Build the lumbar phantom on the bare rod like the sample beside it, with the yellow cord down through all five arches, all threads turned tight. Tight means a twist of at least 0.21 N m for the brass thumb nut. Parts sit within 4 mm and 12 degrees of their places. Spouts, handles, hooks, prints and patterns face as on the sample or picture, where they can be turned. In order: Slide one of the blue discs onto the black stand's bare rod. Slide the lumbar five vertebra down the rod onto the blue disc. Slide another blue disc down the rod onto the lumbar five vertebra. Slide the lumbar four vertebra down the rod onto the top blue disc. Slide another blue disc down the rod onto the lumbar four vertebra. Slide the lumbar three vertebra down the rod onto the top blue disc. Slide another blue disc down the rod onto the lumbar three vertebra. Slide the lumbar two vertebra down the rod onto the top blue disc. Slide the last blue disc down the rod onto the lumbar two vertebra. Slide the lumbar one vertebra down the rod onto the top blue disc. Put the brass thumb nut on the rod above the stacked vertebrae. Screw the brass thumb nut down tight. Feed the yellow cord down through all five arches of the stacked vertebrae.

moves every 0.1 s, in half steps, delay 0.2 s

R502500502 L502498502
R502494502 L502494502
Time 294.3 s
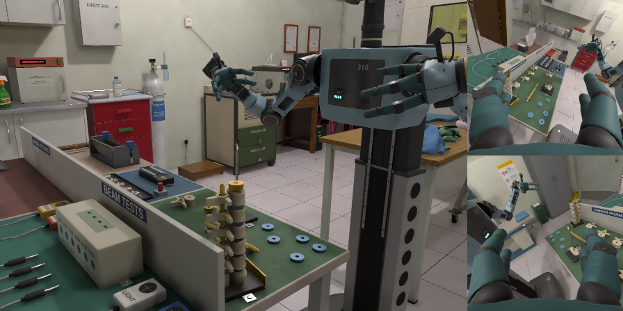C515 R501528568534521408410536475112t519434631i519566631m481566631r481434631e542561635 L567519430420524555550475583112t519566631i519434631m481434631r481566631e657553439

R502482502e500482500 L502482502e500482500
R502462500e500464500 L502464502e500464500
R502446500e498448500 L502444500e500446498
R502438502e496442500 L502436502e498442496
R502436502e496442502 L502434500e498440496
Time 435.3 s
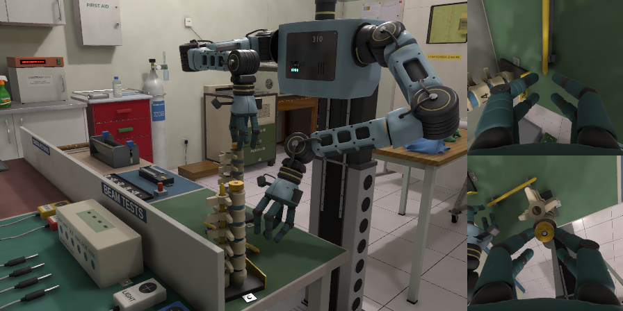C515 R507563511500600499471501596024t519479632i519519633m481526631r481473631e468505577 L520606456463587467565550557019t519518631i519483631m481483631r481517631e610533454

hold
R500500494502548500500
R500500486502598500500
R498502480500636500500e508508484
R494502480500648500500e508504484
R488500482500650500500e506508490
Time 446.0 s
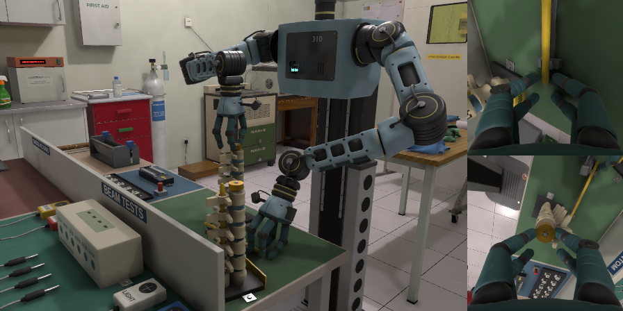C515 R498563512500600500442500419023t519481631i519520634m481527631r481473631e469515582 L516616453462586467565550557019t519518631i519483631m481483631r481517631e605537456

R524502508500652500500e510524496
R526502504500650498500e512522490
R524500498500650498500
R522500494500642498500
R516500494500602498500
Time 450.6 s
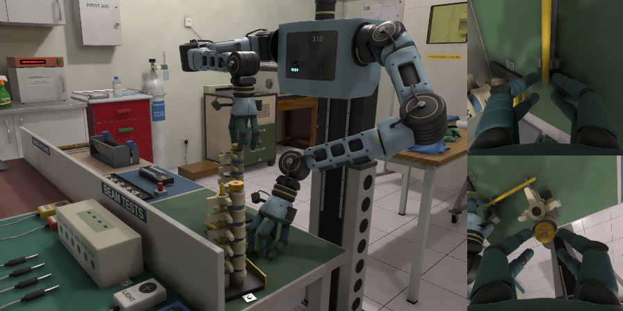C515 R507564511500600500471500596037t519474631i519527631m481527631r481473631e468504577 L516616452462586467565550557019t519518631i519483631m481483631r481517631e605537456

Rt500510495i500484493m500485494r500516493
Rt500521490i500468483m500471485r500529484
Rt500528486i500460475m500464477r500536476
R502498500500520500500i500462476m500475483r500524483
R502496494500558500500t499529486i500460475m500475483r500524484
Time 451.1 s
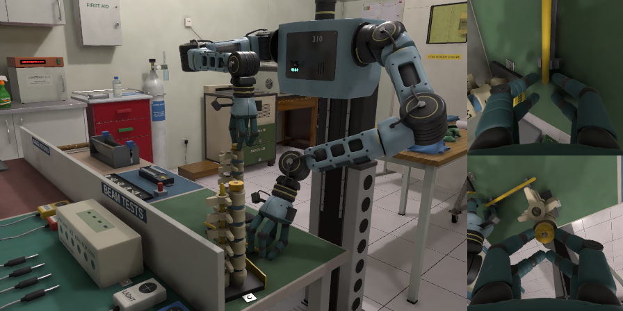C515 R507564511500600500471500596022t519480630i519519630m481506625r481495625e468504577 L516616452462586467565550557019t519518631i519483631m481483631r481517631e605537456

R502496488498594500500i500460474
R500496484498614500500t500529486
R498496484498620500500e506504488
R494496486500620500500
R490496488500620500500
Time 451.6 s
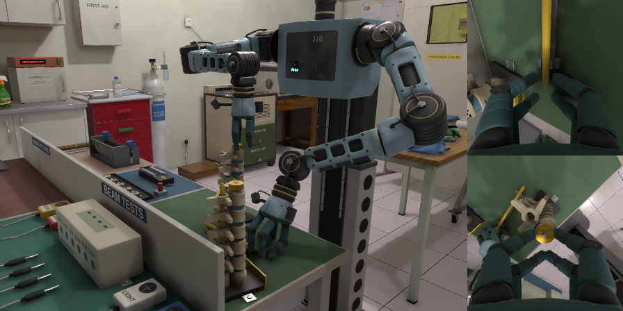C515 R507564508500600500522500597021t518481630i519519630m481506625r481496625e469506576 L516616452462586467565550557019t519518631i519483631m481483631r481517631e605537456

R488498490500620500500
R486496492500616500500
R486496496500608500500
R486496498500598500500
R486496502500594500500e498500504
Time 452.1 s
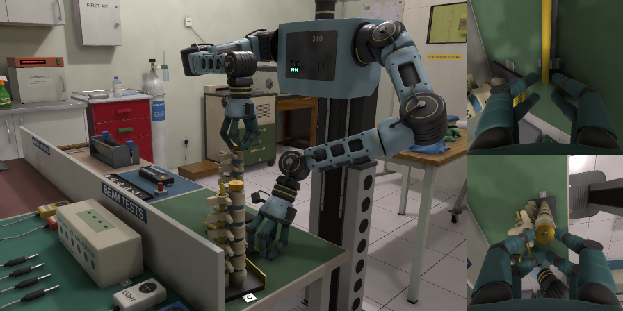C515 R504564505501600500589499546022t519481630i519519630m481506626r481496625e470508574 L516616452462586467565550557019t519518631i519483631m481483631r481517631e605537456

R486496504500592502500
R486496506500592502500
R486496508500592500500
R488496510500592500500
R488496512500592500500
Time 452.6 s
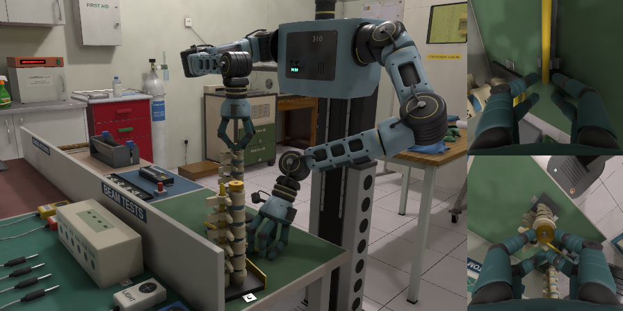C515 R501564505500600499598500479021t519481630i519519630m481506626r481496625e470509575 L516616452462587467565550557019t519518631i519483631m481483631r481517631e605537456

R490496512500592500500
R490496514500592500500
R492496516500592498500e496504512
R494496516502592498500
R496496518502592498500
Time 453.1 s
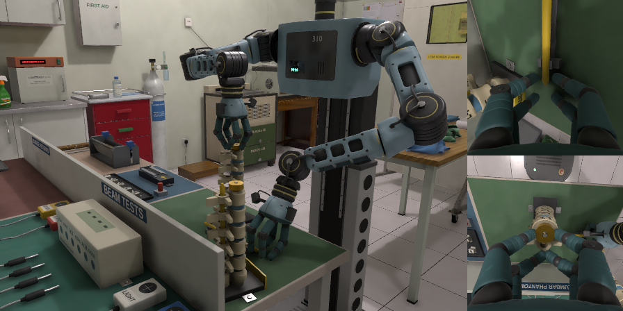C515 R499564506500600499563499422021t519481630i519519630m481506626r481496625e469511577 L516616452462586467565550557019t519518631i519483631m481483631r481517631e605537456

R498496518502592500500
R500496518500592500500
R502496518500592500500
R504496518500592500500i499459473r500524483
R504496516500582500500
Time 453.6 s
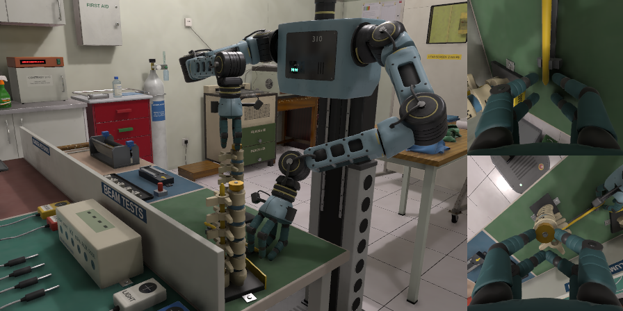C515 R498564509500600500501500400021t518481630i519519630m481506626r481496625e469513580 L516616452462586467565550557019t519518631i519483631m481483631r481517631e605537456

R504496514500564500500e498500506
R504496510500546498500e498498504
R504496508500536498500e500502502
R500498504500500500500e500500500
R500498502
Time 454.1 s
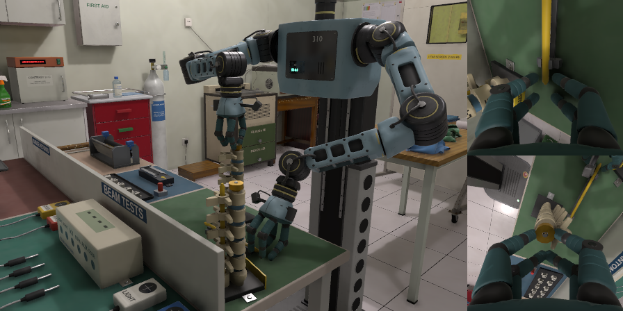C515 R498564512500600500453500412021t518481630i519519630m481506626r481496625e469514582 L516616452462586467565550557019t519518631i519483631m481483631r481517631e605537456

hold
hold
hold
R502498504500502500500t500527487i499458473
R502498504500508500500i499458473
R502498506500514498500i499458473
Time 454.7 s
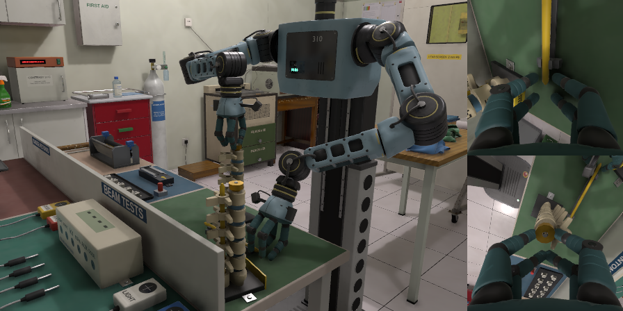C515 R498564512500600500456500410021t518481630i519519630m481506626r481496625e469514582 L516616452462586467565550557019t519518631i519483631m481483631r481517631e605537456

R502498506500514498500i499458473
Ri499458473
Rt501527487i499458473
Ri498458473
Ri498458473
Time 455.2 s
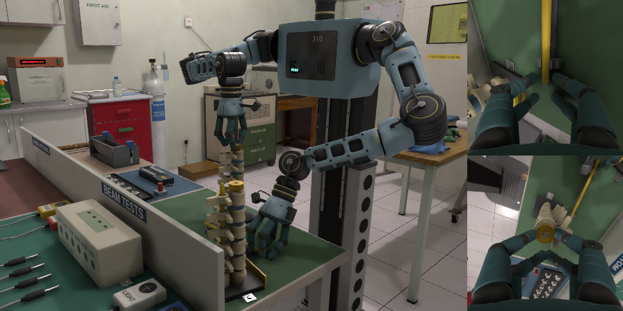C515 R498564512500600500450500413021t517481630i519519630m481506626r481496625e469515582 L516616452462586467565550557019t519518631i519483631m481483631r481517631e605537456

Ri498458472
Rt501515495i499476490m500486493r500513493 Lt500494500i500506500m500505500r500495500
Rt499500500i500500501m500499500r500499500
Rt500498500i500502500m500502500r500498500 Lt500494500i500506500m500505500r500495500
Rt500496500i500504500m500504500r500496500 Lt500494500i500506500m500505500r500495500
Rt501490500i500509499m500515502r500485502 Lt500496500i500503500m500505500r500495500
Rt501489501i500510500m500517504r500482504 Lt500500499i500501499m500505500r500495500
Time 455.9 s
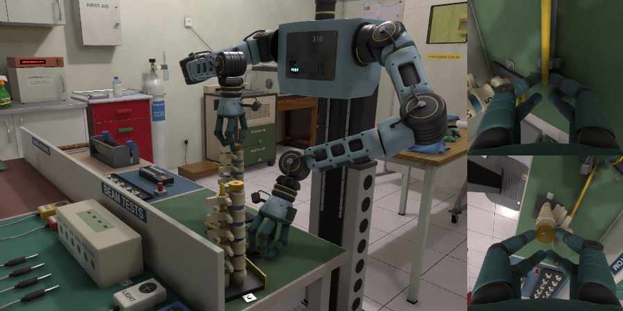C515 R498564512500600500450500414027t517479630i519522631m481508626r481493626e469515583 L516616452462586467565550557008t519512632i519488632m481488631r481513631e605537456

Rt501494501i500506500m500517504r500482504 Lm500505500r500495500
Rm500511503r500488503 Lt500496499i500506498m500502499r500498499
Rm500507501r500493502 Lt500491497i500511496m500507496r500493496
Rr500496501 Lt500487495i500517493m500513493r500487493
Rm500503500 Lt500487494i500519491m500514492r500486492
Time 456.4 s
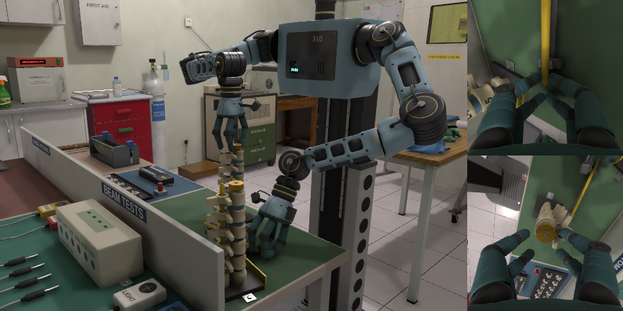C515 R498564512500600500449500414044t518470631i519530631m481527631r481473630e469515583 L516616452462586467565550557007t519511631i519488632m481493631r481507631e605537456

Rr500498500 Lt500488495m500513493
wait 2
R500478502 L500476502
R500460504 L498450504496502500500
R494456510492508494500 L486420506486508498500
R488472516486518490500 L474404510474514496500
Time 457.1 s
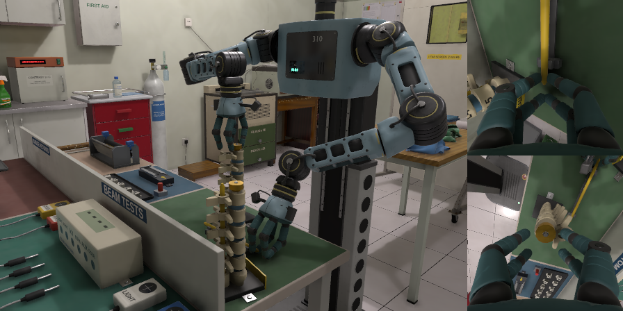C515 R498564512500600500449500414044t518470631i519530631m481530631r481470631e469515583 L516616452462586467565550557005t519509631i519488632m481495630r481506630e606537456

R478496524478526484500 L460392515462520493500
R474512530474530480500 L450386521454524491500e446484493
R469518536472532478500 L446384523448526491500e436484495
R467514539472534478500 L446384523446526491500e430480497
R463506543472534480500 L446384523446526491500
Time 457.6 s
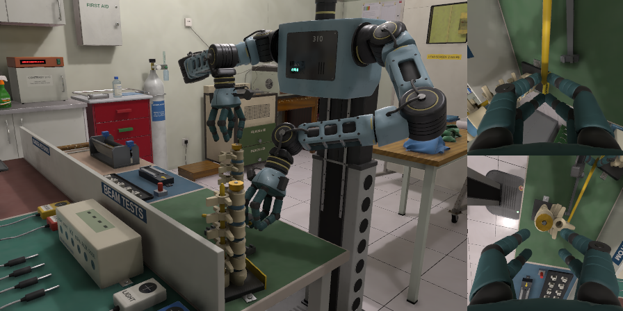C515 R495559515507599489439496421044t518470631i519530631m481530631r481470631e466515592 L511596454461580455572557539005t518509631i519488632m481495630r481506630e602533454

R463500545472534480500 L446384525446526491500
R463496545472532480500 L450384527446528491500
R463494545472532478500 L453384531446528491500
R463492543470532478500 L461384537444528489500e438462501
R465490541470534480500 L467384543444528491500e440458503
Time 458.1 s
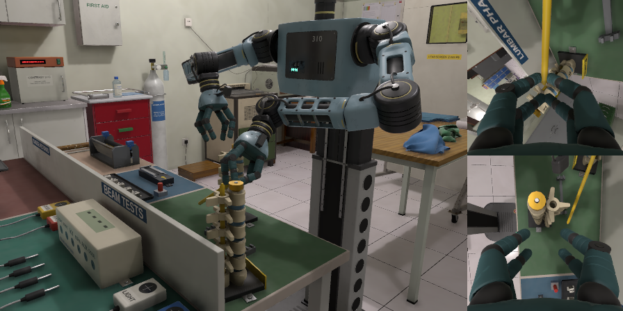C515 R488560523517592466420492440044t518470631i519530631m481530631r481470631e467517617 L499571459455561436580560501005t518509631i519488632m481495630r481506630e588529453

R467486539472534480500 L477384550444528491500e446452501
R471482538472534480500 L483384554444528491500e450450503
R473480536472532480500 L491386558446528491500e454448503
R478480530474530480500 L495388562446528491500e456444505
R486484520482520486500 L499390564446528491500
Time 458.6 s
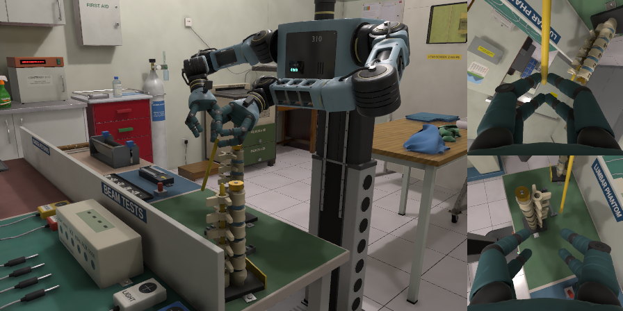C515 R480558531519580443407495463044t518470631i519530631m481530631r481470631e474510639 L491546468443536426580546461005t518509631i519488632m481495630r481506630e576520454

R494490510 L499390564446528491500
L499390564446528491500
L501394566448526491500
L513414574456522493500e462440521
L523442586468516495500e458474527
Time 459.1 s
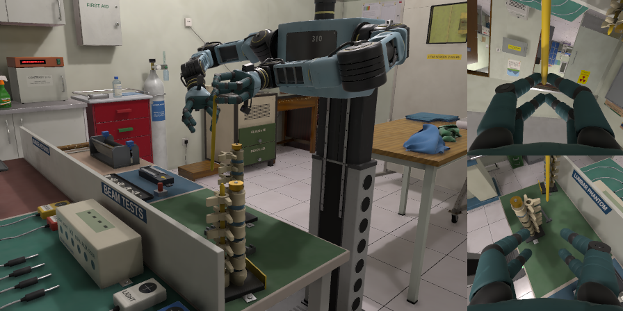C515 R477555535517570431403501476044t518470631i519530631m481530631r481470631e479504647 L490522481429512430571519432005t518509631i519488632m481495630r481506630e568507455

L527470582482510498500e473576536
L527488564e491634540
L527500546e505654548
L525504536e507624550
L523504532e507596550
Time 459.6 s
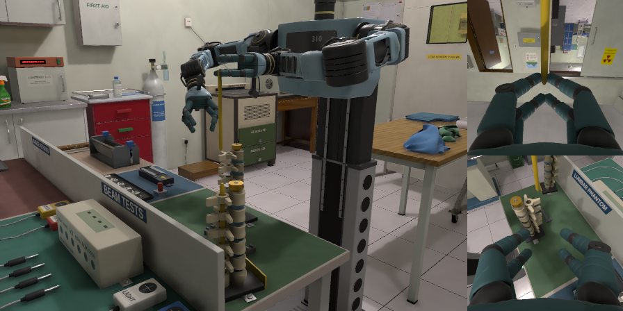C515 R477555535518570431403501476044t518470631i519530631m481530631r481470631e479504647 L493509499422501438562500422005t519509631i519488632m481495630r481506630e561511461

L516502522e505560536
L510502512
R502500500
hold
hold
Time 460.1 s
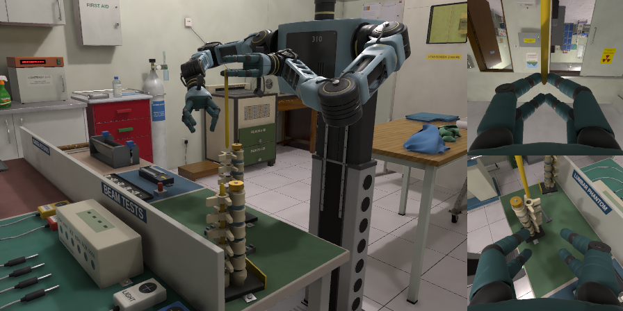C515 R477555535518570431403501476044t518470631i519530631m481530631r481470631e479504647 L496510505422500437563500422005t519509631i519488632m481495630r481506630e562529469

hold
hold
hold
R506498498 L506498498
hold
L506498498500498500500
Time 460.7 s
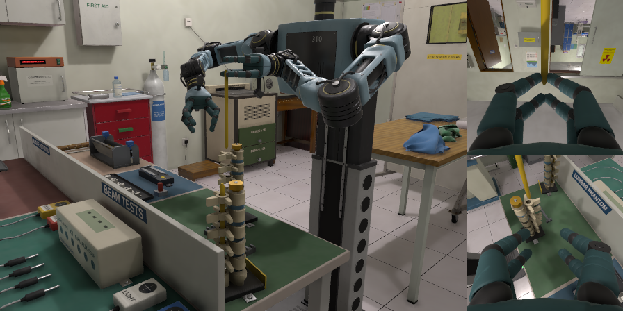C515 R477555535518571431403501476044t518470631i519530631m481530631r481470631e479504647 L496510505422500437563500422005t519509631i519488632m481495630r481506630e562530469

hold
L504500500
hold
hold
L506510502
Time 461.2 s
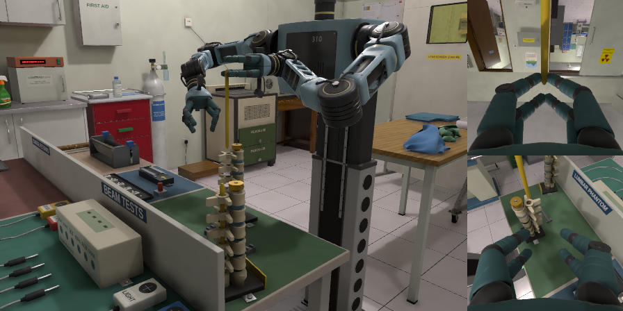C515 R477555535518571431403501476044t518470631i519530631m481530631r481470631e479504647 L497510505423500437563500423005t519509631i519488632m481495630r481506630e562529469

L510520504e512520506
L508526504500502500500e520530508
L506526502e522532508
L504534500e528538510
L504544500e534546513
L504558500e546556519
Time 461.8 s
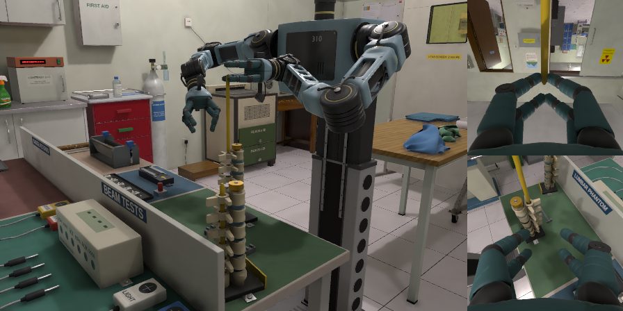C515 R477555535518571431403501476044t518470631i519530631m481530631r481470631e479504647 L497514505422500437563500422005t519509631i519488632m481495630r481506630e565533470

L504566500e556562525
L504572500e564564529
L504576500e564560531
L504576498e554544523
L504576500e540528513
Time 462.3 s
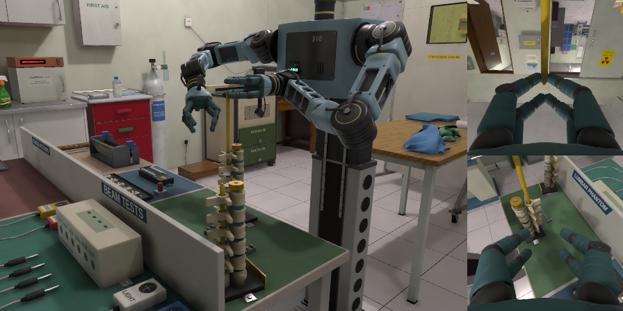C515 R477555535518571431403501476044t518470631i519530631m481530631r481470631e479504647 L497526505422500437563500422005t519509631i519488632m481495630r481506630e574545474

L504576500500500500500e528516506
R502500500 L504576500e522510504
L504574500
L504574500
L504570500
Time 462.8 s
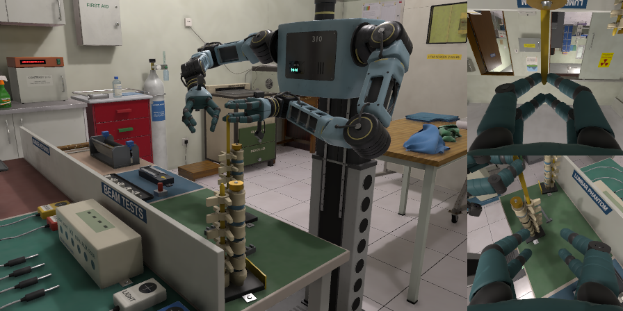C515 R477555535518571431403501476044t518470631i519530631m481530631r481470631e479504647 L497542505422500437563500422005t519509631i519488632m481495630r481506630e583552477

L504564498
L502550498
L502536500
L502526500
L504522500
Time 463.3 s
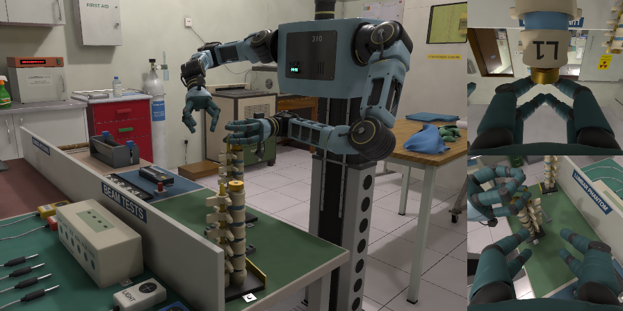C515 R477555535518571431403501476044t518470631i519530631m481530631r481470631e479504647 L498557505422500437563500422005t519509631i519488632m481495630r481506630e587554479

L504514500
hold
hold
hold
Lt500495498i500510496m500507497r500493497
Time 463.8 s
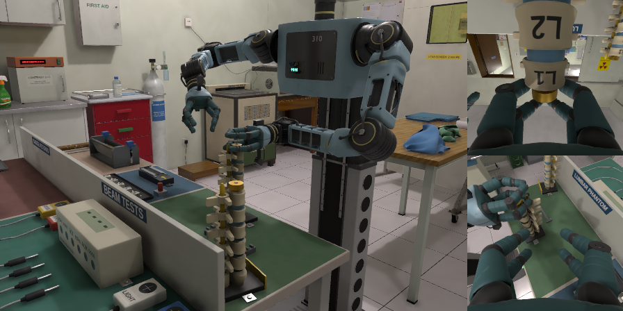C515 R477555535518571431403501476044t518470631i519530631m481530631r481470631e479504647 L498561505422500437563500422005t519509631i519488632m481495630r481506630e587554480

Lt501500500i500501500m500499500r500499500
Lt500502500i500498500m500498500r500502500
Lt500504500i500496500m500496500r500504500
Lt500507499i500493499m500492500r500508500
Lt500507500m500492501r500508501
Lt500504500i500498499m500493501r500507501
hold
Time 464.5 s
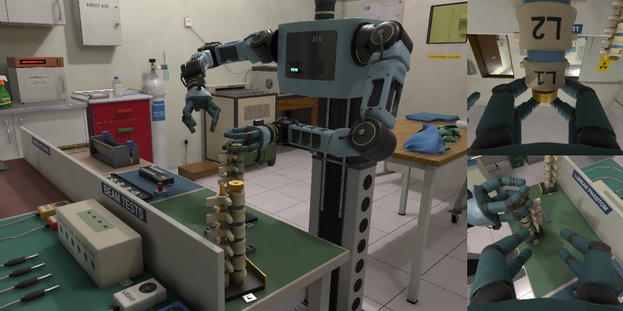C515 R477555535518571431403501476044t518470631i519530631m481530631r481470631e479504647 L498561505422500437563500422016t519515631i519483632m481488630r481511630e587554480

Lr500503500
Li500501500r500502500
Lm500499500
hold
hold
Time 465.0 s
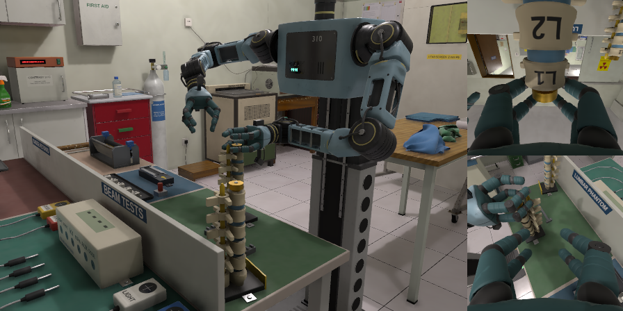C515 R477555535518571431403501476044t518470631i519530631m481530631r481470631e479504647 L498561505422500437563500422020t519518631i519482631m481483631r481517631e587554480

hold
hold
hold
L502480500t500503500i500498500m500497500r500503500
L504462498e490492492
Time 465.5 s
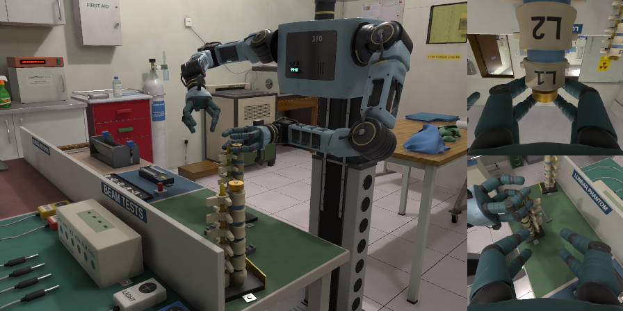C515 R477555535518571431403501476044t518470631i519530631m481530631r481470631e479504647 L498561505422500437563500422019t519518631i519482631m481483631r481517631e587554480

L506444492502498498500t500502500i500498500r500502500
L510438484504494494500
L519442464510488486500
L529450446514484478500
L541466425518480472500
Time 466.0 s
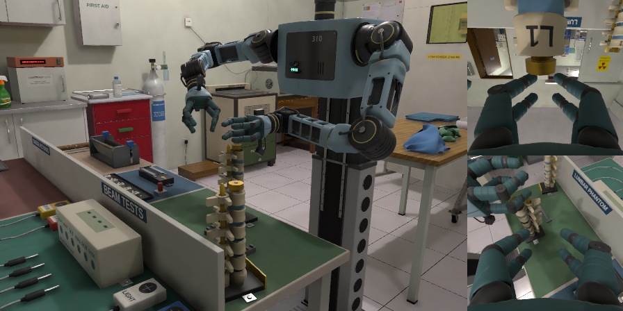C515 R477555535518571431403501476044t518470631i519530631m481530631r481470631e479504647 L498553504423503436564499423024t519520631i519480631m481480631r481520631e586553478

L549480411518478470500
L552490405519478468500e544500483
L549496409519478468500e540502489
L541498425516480472500e530508502
L533500441514482476500e518510510
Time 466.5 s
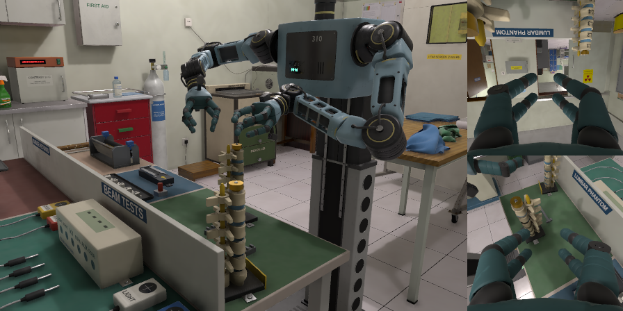C515 R477555535518570431403501476044t518470631i519530631m481530631r481470631e479504647 L507547487436527428573494432024t519520631i519480631m481480631r481520631e592551473

L521500464510486484500e510510514
L512500482e502506510
Le500502506
hold
hold
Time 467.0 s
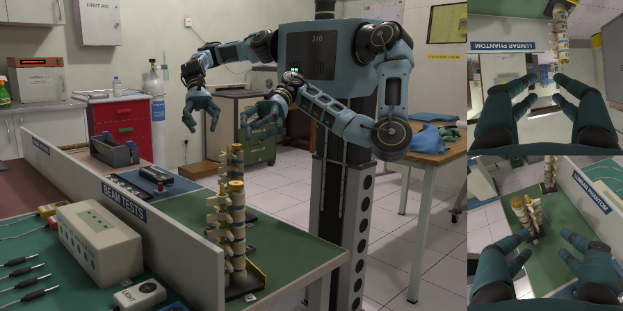C515 R477555535518571431403501476044t518470631i519530631m481530631r481470631e479504647 L512547477448541425579490439024t519520631i519480631m481480631r481520631e597553474

hold
hold
L502500498
L500500498
hold
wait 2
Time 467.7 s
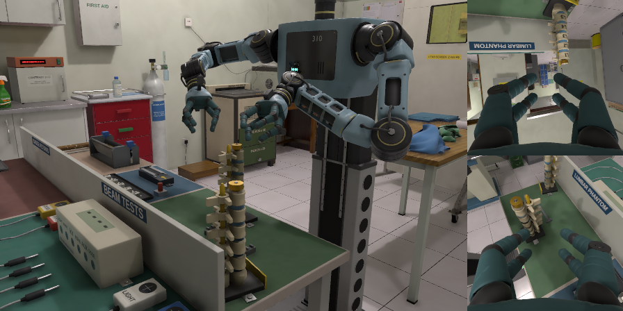C515 R477555535518571431403501476044t518470631i519530631m481530631r481470631e479504647 L512548477448541425579489440024t519520631i519480631m481480631r481520631e597553474

hold
hold
hold
hold
hold
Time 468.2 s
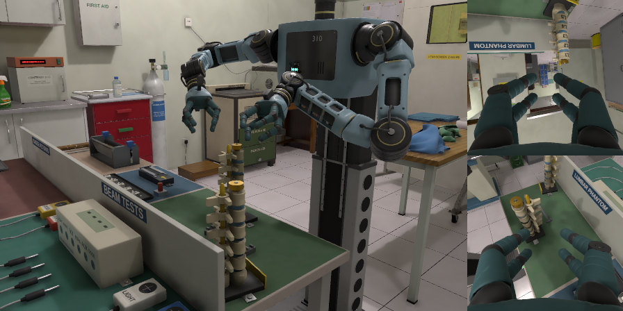C515 R477555535518571431403501476044t518470631i519530631m481530631r481470631e479504647 L512548477448541425579489440024t519520631i519480631m481480631r481520631e596553475

hold
hold
hold
hold
hold
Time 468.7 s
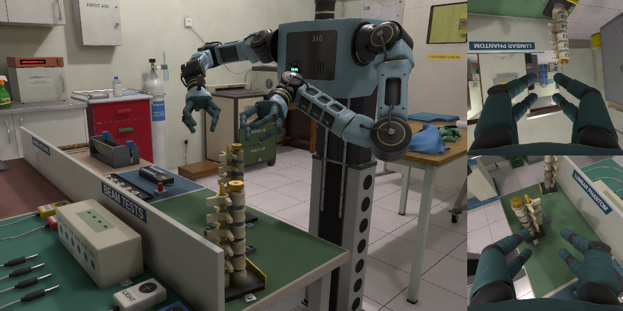C515 R477555535518571431403501476044t518470631i519530631m481530631r481470631e479504647 L512548477448541425579489440024t519520631i519480631m481480631r481520631e596553475

done
